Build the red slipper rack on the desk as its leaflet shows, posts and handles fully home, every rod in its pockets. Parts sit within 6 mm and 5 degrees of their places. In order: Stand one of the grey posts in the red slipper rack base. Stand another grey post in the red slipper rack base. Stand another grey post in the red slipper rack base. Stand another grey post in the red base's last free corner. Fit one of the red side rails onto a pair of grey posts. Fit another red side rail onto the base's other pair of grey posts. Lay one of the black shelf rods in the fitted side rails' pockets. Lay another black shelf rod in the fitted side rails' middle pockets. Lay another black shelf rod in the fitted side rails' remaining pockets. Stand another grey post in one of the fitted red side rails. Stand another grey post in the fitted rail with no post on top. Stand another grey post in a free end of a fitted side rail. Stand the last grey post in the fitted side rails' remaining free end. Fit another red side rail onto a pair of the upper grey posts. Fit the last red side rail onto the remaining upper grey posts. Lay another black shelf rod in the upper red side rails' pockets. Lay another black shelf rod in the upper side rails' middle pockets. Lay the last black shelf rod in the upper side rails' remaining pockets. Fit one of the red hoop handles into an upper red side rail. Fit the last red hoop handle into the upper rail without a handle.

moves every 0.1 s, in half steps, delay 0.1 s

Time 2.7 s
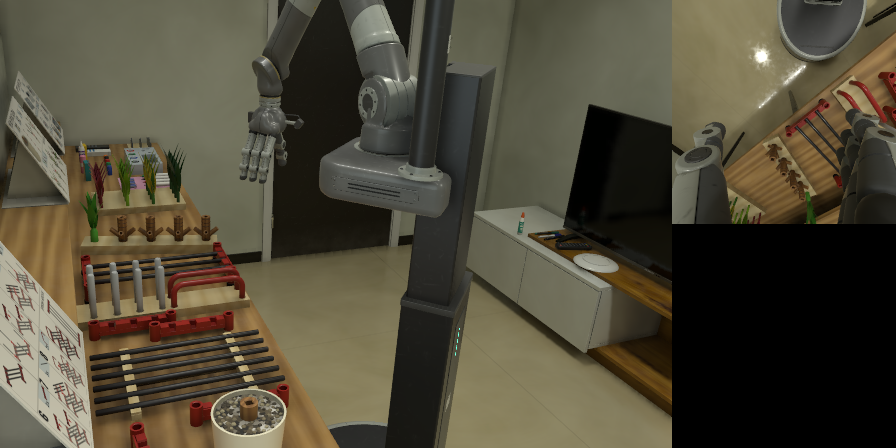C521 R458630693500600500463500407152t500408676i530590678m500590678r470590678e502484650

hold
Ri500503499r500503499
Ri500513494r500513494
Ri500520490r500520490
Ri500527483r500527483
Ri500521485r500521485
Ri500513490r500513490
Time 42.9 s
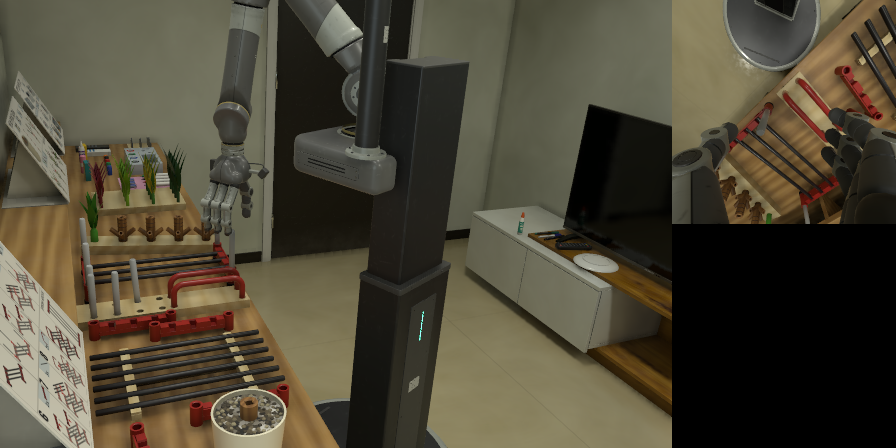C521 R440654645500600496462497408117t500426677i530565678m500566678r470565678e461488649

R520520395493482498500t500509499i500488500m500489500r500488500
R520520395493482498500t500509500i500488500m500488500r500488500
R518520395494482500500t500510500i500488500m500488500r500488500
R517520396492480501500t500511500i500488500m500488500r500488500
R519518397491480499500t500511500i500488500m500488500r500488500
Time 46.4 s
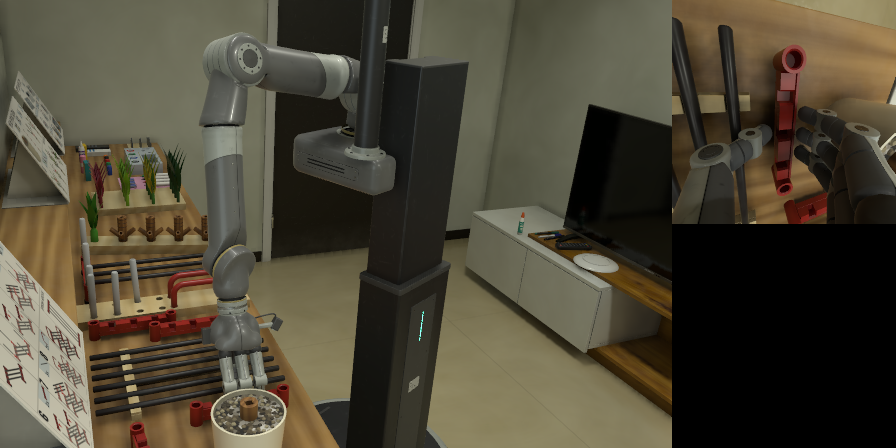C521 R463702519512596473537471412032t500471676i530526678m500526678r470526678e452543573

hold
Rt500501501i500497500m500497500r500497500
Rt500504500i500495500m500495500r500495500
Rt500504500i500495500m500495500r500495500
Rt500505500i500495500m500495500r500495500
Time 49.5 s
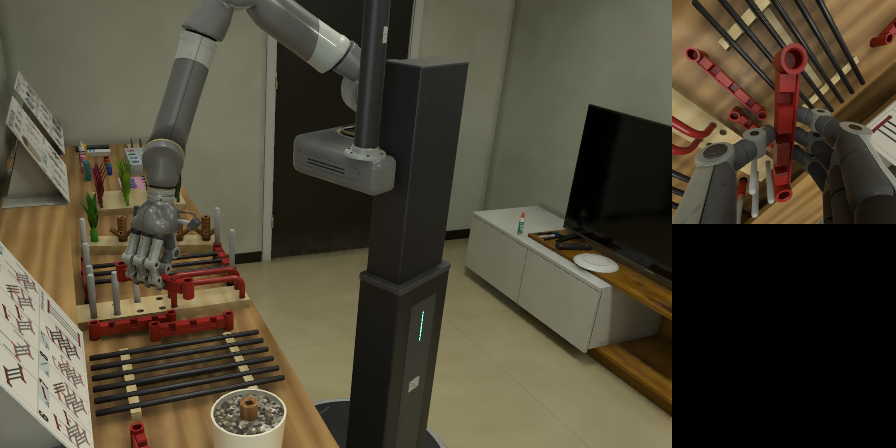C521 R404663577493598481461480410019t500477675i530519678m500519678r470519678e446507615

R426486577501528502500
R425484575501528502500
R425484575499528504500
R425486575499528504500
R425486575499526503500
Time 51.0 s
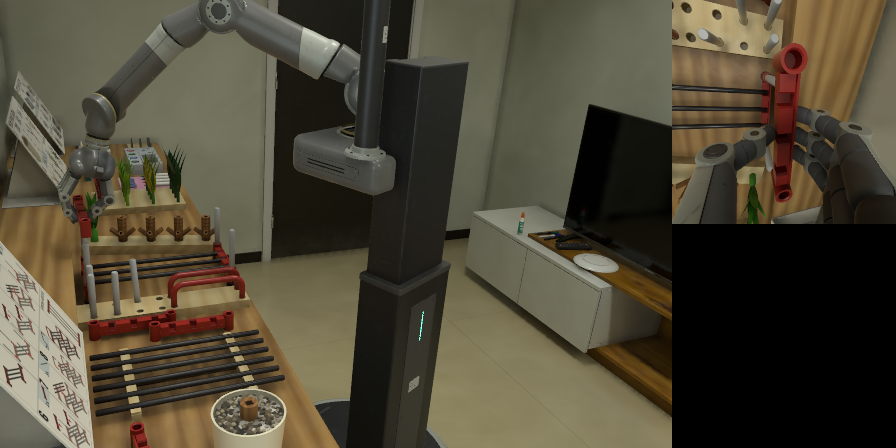C521 R342652639476596489413473459019t500477675i530519678m500519678r470519678e435523640

R493524504
R500510500
hold
hold
R513508506501502497500
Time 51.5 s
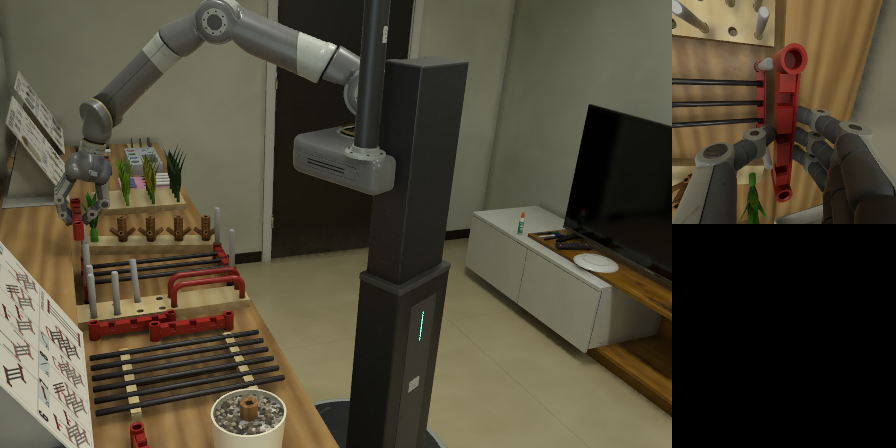C521 R339656642474596489412472463019t500477675i530519678m500519678r470519678e433528642

R520518510503502497500
R516524510501500497500
R508526504
R501530502
R500530500
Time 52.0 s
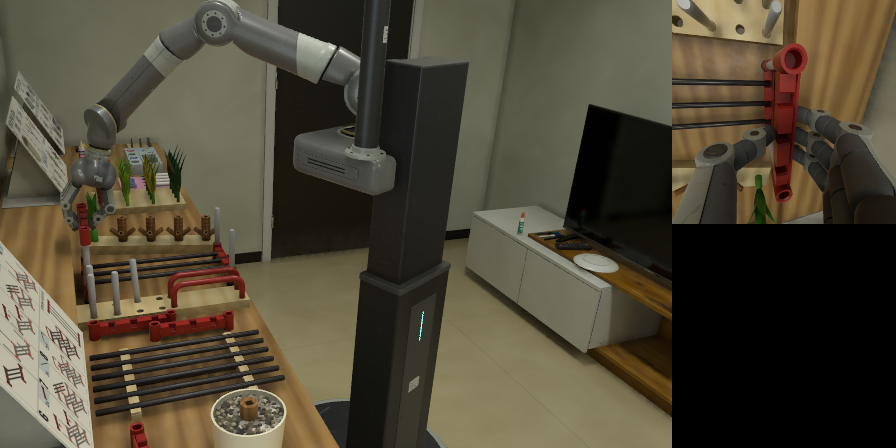C521 R342661644476597490411474463019t500477675i530519678m500519678r470519678e432529642

R500518500
hold
hold
hold
R500502500t500506498i500498499m500498499r500498499
Rt500502500i500499500m500499500r500499500
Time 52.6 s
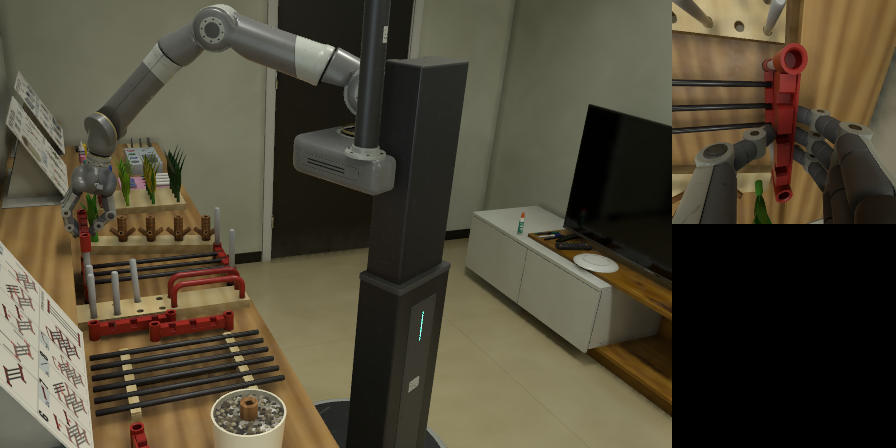C521 R342665644476597490411474463019t500477675i530519678m500519678r470519678e431532643

Rt500499500i500501500m500501500r500501500
R500500500t500498500i500502500m500502500r500502500
R500498500t500496500i500503500m500503500r500503500
R500490500t500495500i500504500m500504500r500504500
R502474499500504500500t500497500i500505500m500505500r500505500
R504458494502508499500
R518444477501520497500t500499500
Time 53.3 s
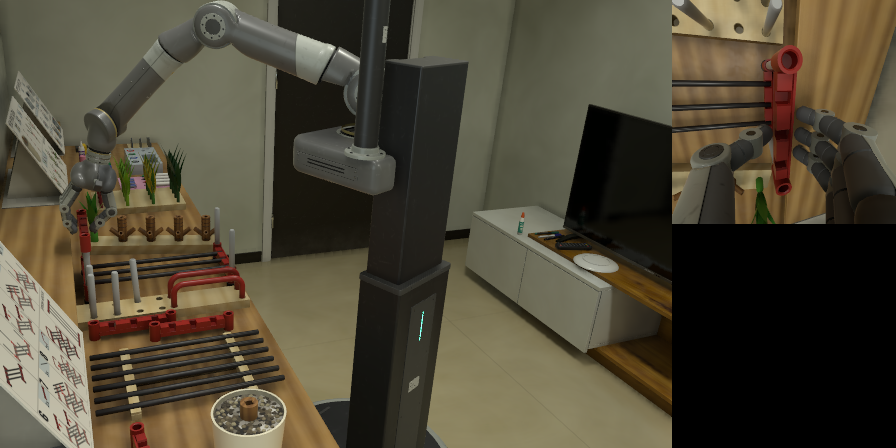C521 R342662644476597490410474465030t500472676i530525678m500525678r470525678e432530642

R532440456503534495500
R550462433503544495500
R561492415503548495500e529466381
R566510411504552494500
R564512412505554496500
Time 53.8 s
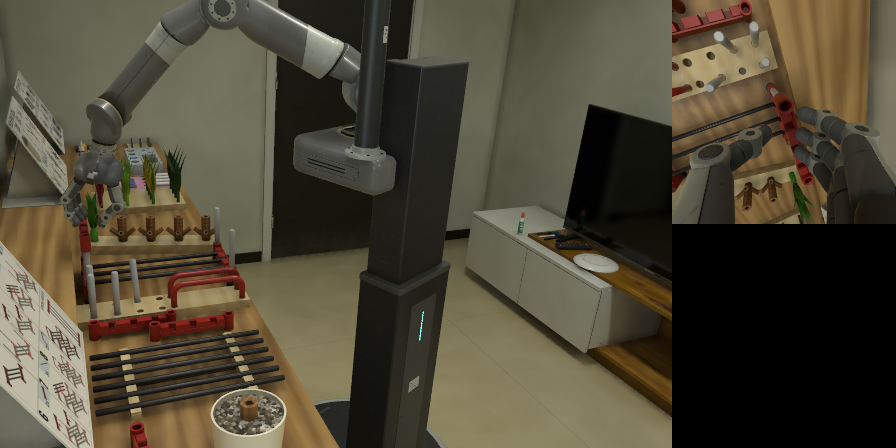C521 R354653628478597500403478499032t500472676i530526678m500527678r470527678e439517622

R565510414506556500500
R563510416507556502500
R563516414505556503500
R565522414506556504500
R564534418508556506500
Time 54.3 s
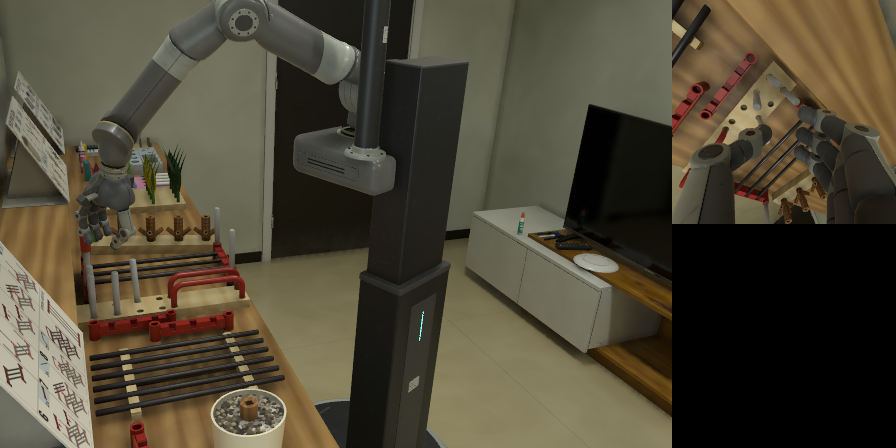C521 R371656605481597516416476548032t500472676i530526678m500527678r470527678e452518587

R562550425509554508500
R552570441507550508500
R543584457506548511500
R529594474506544511500e535614440
R521596487506538511500
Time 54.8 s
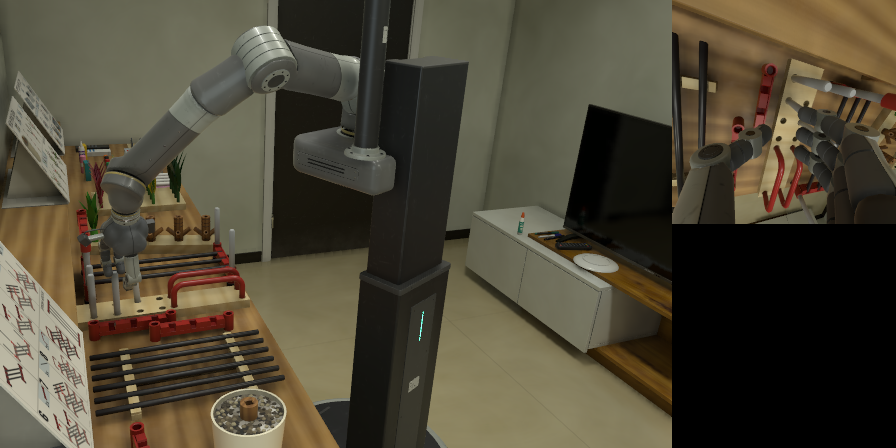C521 R386674589485594530450466580032t500472676i530526678m500527678r470527678e468539559

R512580498502524508500
R505554503501510504500
R501526504
hold
hold
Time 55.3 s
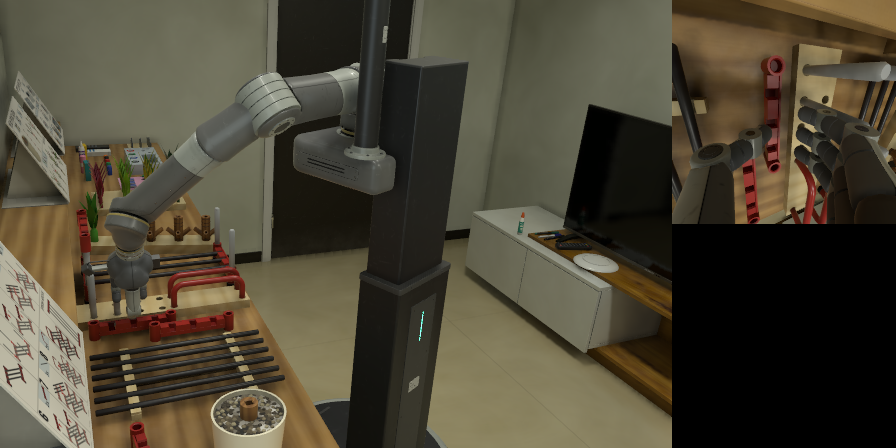C521 R388689588486592535465462586032t500472676i530526678m500527678r470527678e470559554

hold
R503514501
R507532502500498500500
R507544502
R502548499498498501500
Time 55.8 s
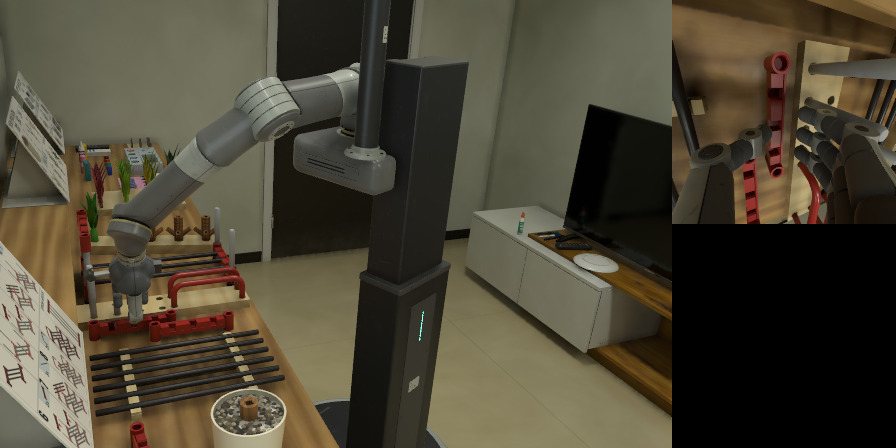C521 R389694588485593535464462585032t500472676i530526678m500527678r470527678e470561554

R500544500
R500536500
R502520499500500500500
R500506500
Rt500498501
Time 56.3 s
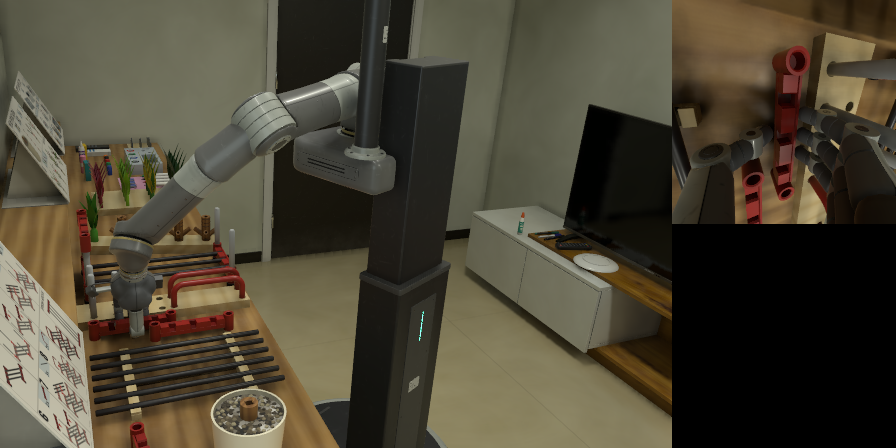C521 R389703588485593534464462585030t500473675i530526678m500527678r470527678e468568556

hold
Rt500502501i500496500m500496500r500496500
Rt500503501i500495500m500495500r500495500
Rt500503501i500495500m500495500r500495500
Rt500504501i500495500m500495500r500495500
Rt500499500i500495500m500495500r500495500
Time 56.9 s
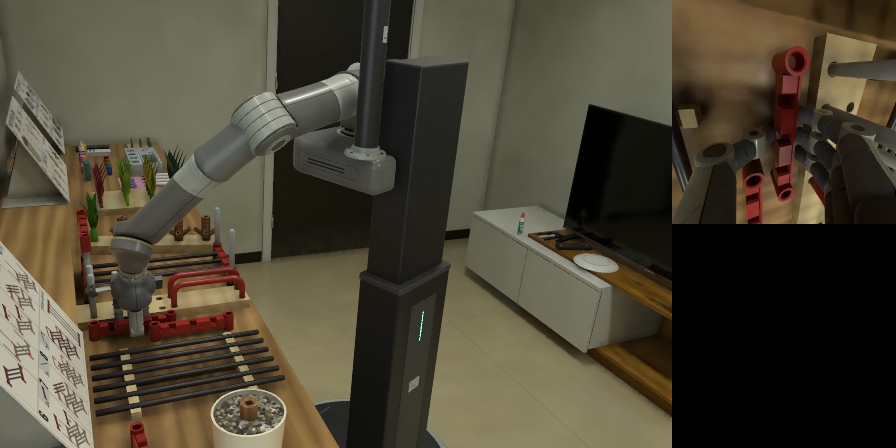C521 R389703588485593534464463585022t500477676i530522678m500522678r470522678e468568556

Rt500501499i500499499m500499499r500499499
Rt500504498i500498499m500498499r500498499
Rt500508498i500498499m500498499r500498499
R501498502t500508498i500497499m500497499r500497499
R501480502
R501456502i500496499m500496499r500496499
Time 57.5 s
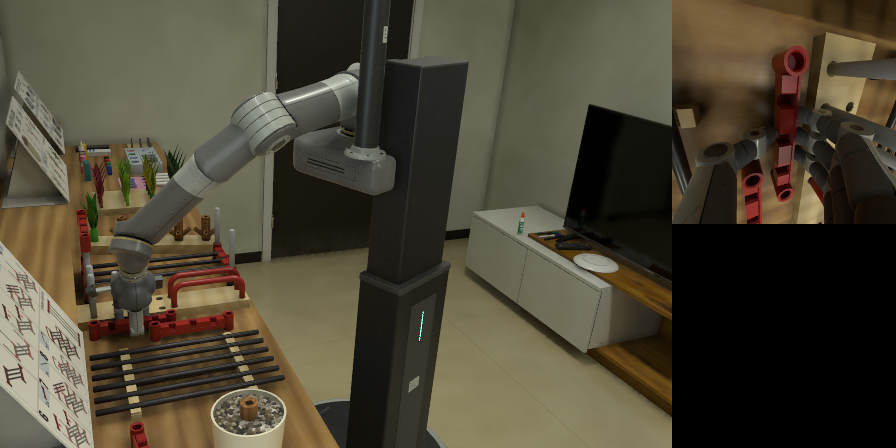C521 R389702589485593534464463585020t500477675i530521678m500521678r470521678e468568556

R500428500
R503404501
R504392505
R503390510e524418496
R504390511e527420500
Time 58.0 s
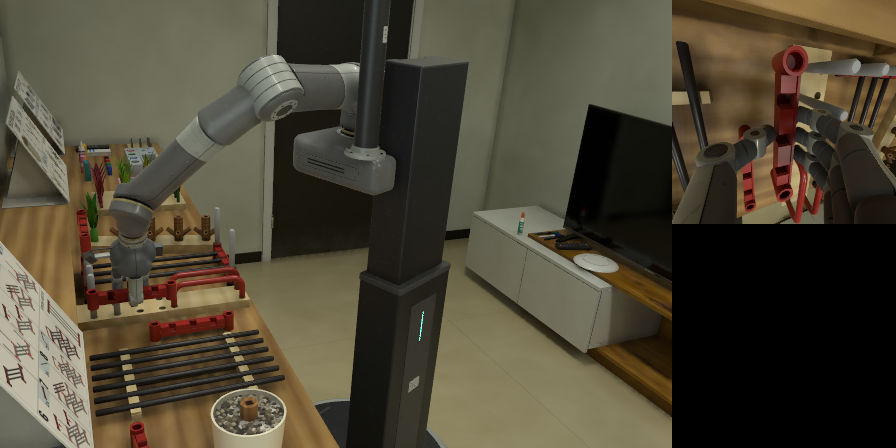C521 R389679589485593534464463585020t500477676i530520678m500520678r470520678e471551554

R506390513e528422503
R507390516e521414514
R509392520e517406526
R511392526e513398540
R514394529e514398550
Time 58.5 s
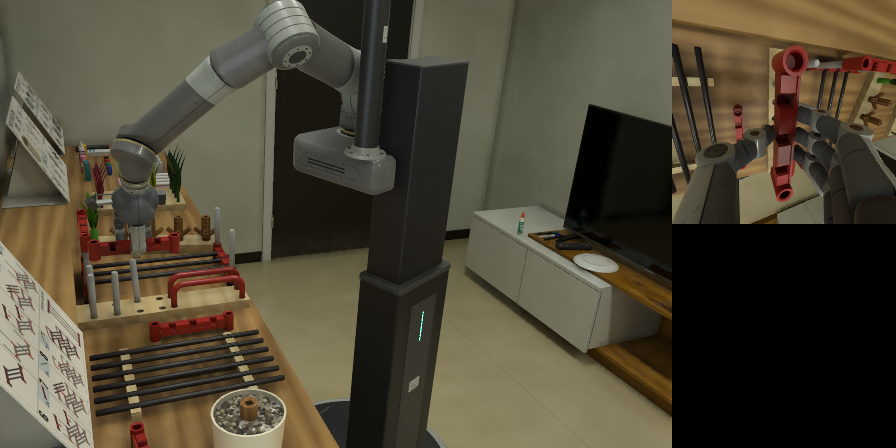C521 R391649593485593534463463585020t500477676i530520678m500520678r470520678e478526557

R516396535e517400558
R517400541e517402566
R522402548e518404576
R524406555e522408586
R527414565499508498500e523420585
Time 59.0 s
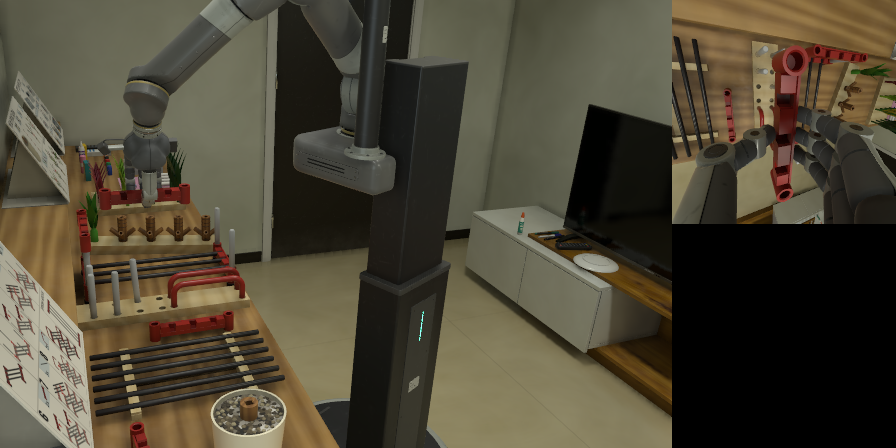C521 R396622604485593534463463585020t500477676i530520678m500520678r470520678e483498575

R532422572496518499500e525430584
R535434581494528502500e527442577
R539444586492534502500e525454565
R540458592492538501500e522466556
R542470596492542501500e514474550
